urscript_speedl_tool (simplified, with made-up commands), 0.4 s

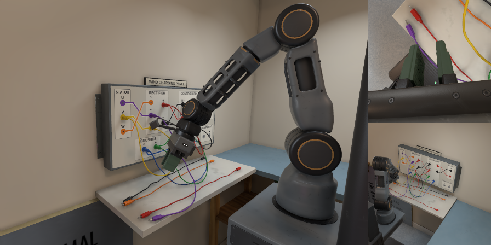R -43 228 618, -45 89 -9, -23 -1 97, 21. Base. Camera 378, 0 15 99, 100 -3 0

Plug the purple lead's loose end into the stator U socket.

speedl(in_tool([-0.047, -0.089, 0.162, 0.23, -0.06, -0.45]), a=5)
rq_move(199)
set_base([0.000, 0.000, 0.000])
